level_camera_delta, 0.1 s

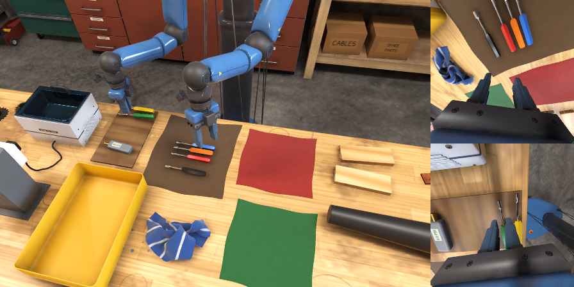R -394 862 884, 0 100 0, 14 0 99, 17. L -59 754 620, 7 97 -22, 79 9 61, 47. Camera 1799, -3 78 62, 100 4 0

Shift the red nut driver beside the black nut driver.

R500500500 L479517511505483504493
